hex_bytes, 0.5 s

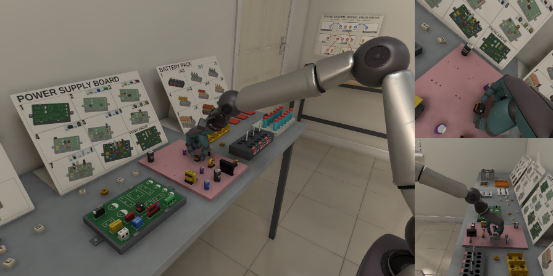R -26 438 736, 0 100 0, -80 0 61, 16, tips 15 25 124, 16 69 125, 6 44 74, -10 41 66, -22 39 59. Base. Camera 1251, 1 45 89, 100 -2 0

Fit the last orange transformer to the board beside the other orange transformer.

800800800800800800EED8018368008027B6802800800800800800800800800800800800800
